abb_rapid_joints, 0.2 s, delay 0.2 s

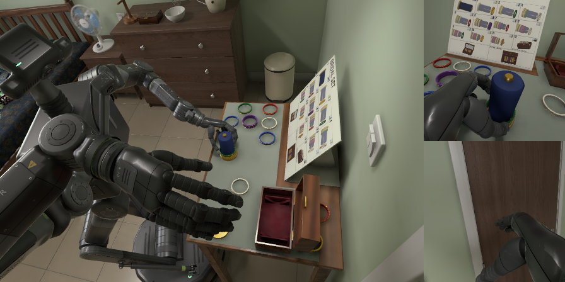R joints 16 123 26 130 64 -79 128, 396 -362 593, 83 1 -56, 30 -85 43, 96, tips 15 -12 123, 21 106 124, 4 106 125, -13 107 122, -28 104 102. L joints 16 59 -54 123 0 -35 108, 396 142 55, 21 -65 -73, -97 -22 -8, 65, tips 16 -6 124, 23 -84 125, 6 -89 126, -10 -41 65, -22 -39 59. Torso joints 335. Camera 430 -557 915, -8 64 -76, 98 -9 -18
T_ROB_R: MoveAbsJ [15.6,123.1,26.3,130.3,64.0,-79.3,127.7], vmax, fine, tool0;
T_ROB_R: g_MoveTo 96.0;
T_ROB_R: Set_thumb [14.9,-12.0,123.1];
T_ROB_R: Set_index [21.1,105.6,124.2];
T_ROB_R: Set_middle [3.9,106.3,125.3];
T_ROB_R: Set_ring [-12.6,106.7,121.6];
T_ROB_R: Set_little [-28.2,104.3,102.2];
T_ROB_L: MoveAbsJ [16.0,58.8,-53.8,122.9,0.5,-34.7,108.3], vmax, fine, tool0;
T_ROB_L: g_MoveTo 65.0;
T_ROB_L: Set_thumb [15.7,-6.3,124.2];
T_ROB_L: Set_index [23.4,-84.0,125.3];
T_ROB_L: Set_middle [6.3,-88.6,125.8];
T_ROB_L: Set_ring [-9.9,-40.6,64.9];
T_ROB_L: Set_little [-21.7,-39.4,58.7];
Set_torso [335.0];

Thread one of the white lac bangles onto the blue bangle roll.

T_ROB_R: MoveAbsJ [15.6,123.1,26.3,130.3,63.9,-79.2,127.7], vmax, fine, tool0;
T_ROB_L: MoveAbsJ [22.3,70.6,-51.8,132.1,14.2,-35.6,105.7], vmax, fine, tool0;
T_ROB_L: g_MoveTo 84.6;
T_ROB_L: Set_thumb [15.7,2.5,124.2];
T_ROB_L: Set_index [23.4,-96.5,125.4];
T_ROB_L: Set_middle [6.3,-97.2,125.8];
T_ROB_L: Set_ring [-9.9,-40.6,65.9];
T_ROB_L: Set_little [-21.7,-39.4,59.7];
